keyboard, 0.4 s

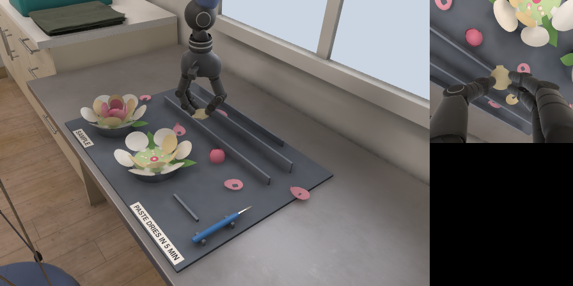R -24 522 873, 1 100 2, -95 1 33, 23, tips 0 -22 176, 15 23 178, -15 23 178. Base. Camera 634, 2 60 80, 100 -3 0

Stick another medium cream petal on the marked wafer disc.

> d9 f4 s62 q6 x3
